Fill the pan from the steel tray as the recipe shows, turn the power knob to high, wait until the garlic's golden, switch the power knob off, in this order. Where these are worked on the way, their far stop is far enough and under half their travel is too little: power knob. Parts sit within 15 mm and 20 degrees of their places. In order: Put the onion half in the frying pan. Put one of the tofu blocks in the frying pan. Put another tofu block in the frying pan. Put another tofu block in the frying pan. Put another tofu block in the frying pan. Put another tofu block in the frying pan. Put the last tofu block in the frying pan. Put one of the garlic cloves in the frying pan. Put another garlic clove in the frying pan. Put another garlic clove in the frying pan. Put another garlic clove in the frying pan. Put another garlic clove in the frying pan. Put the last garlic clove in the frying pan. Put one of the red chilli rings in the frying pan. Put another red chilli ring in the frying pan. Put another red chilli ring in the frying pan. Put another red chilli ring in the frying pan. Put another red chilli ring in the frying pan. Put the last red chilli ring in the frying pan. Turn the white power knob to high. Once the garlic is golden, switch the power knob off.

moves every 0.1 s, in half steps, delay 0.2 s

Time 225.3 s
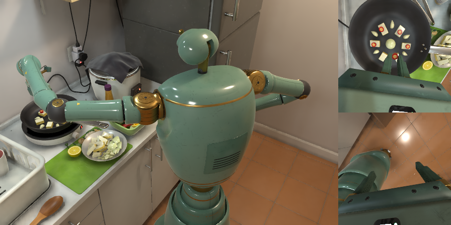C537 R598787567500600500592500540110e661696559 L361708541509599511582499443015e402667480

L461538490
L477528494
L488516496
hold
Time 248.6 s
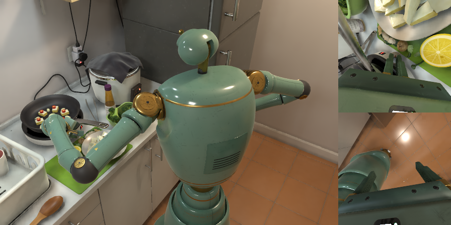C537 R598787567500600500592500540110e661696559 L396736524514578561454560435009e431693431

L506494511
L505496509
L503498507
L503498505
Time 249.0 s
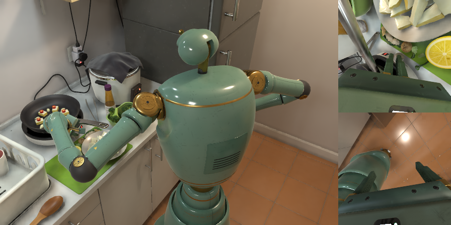C537 R599787567500600500592500540110e661696559 L397734526514578561454560435009e430692431

L503498505
hold
hold
hold
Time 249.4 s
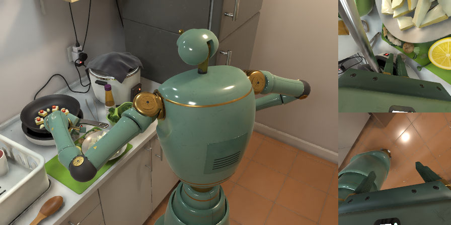C537 R599787567500600500592500540110e661696559 L398734527514578561454560435009e429692432

hold
L499496496
L495496491
L491504482
L485514476
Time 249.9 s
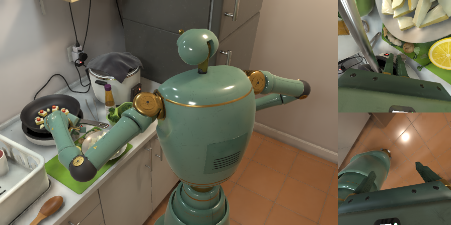C537 R599787567500600500592500540110e661696559 L398734526514578561454560435009e429692432

L484520475502500500500
L485520480
L490516488
L496510497
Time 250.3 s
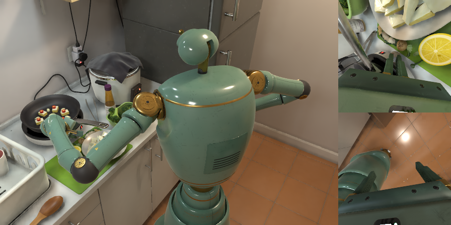C537 R598787567500600500592500540110e661696559 L395736522514577562454560435009e431693430

L500506502
hold
hold
L502500502
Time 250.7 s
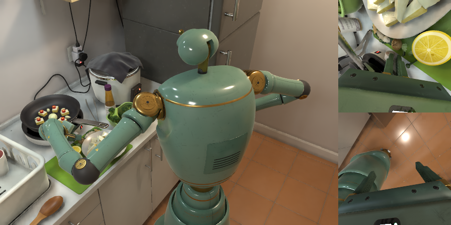C537 R599787567500600500592500540110e661696559 L393739521514577562454561435009e432694430

L503498505
L505494509
L506494511
L506494511
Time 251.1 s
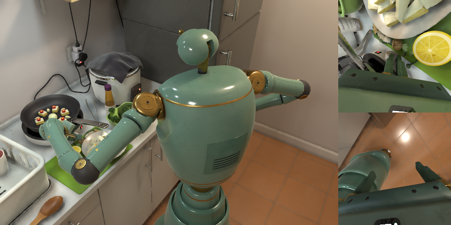C537 R598787567500600500592500540110e661696559 L394738521514577562454561435008e432694430

L507494509
L507494509
L507494509
L506494511
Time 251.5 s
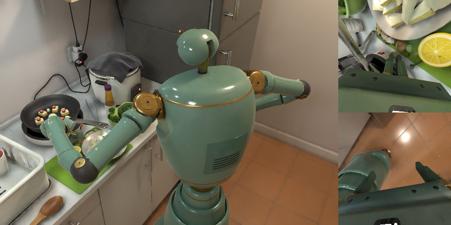C537 R598787567500600500592500540110e661696559 L395737523514577562454560435009e431693431

L506494511
L506494511
L505494509
hold
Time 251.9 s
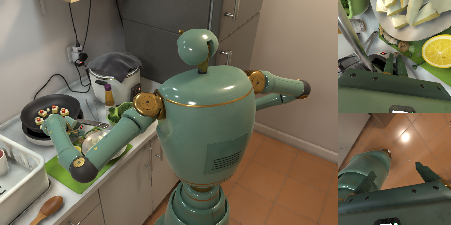C537 R598787567500600501592500540110e661696559 L396735524514577562454560435009e430692431

hold
hold
L500494498
L501488496500500498500
L504486499
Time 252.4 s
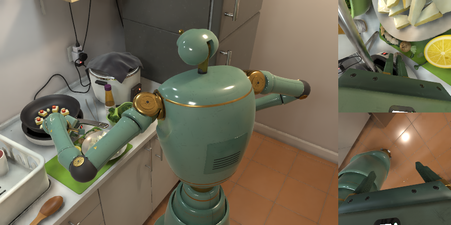C537 R598787567500600500592500540110e661696559 L396735525514577562454560435009e430692431

L505488505
L505492505
hold
hold
